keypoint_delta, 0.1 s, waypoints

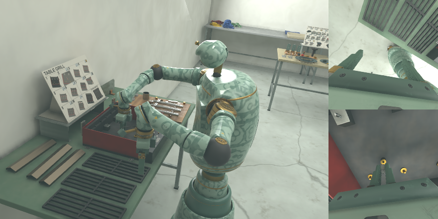R -152 853 1509, 0 100 0, 30 0 95, 12. L -19 688 988, 1 100 0, 2 0 100, 110. Base. Camera 925, 4 42 91, 100 -10 0

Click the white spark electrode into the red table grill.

R498510502504500512496500488 L500500500
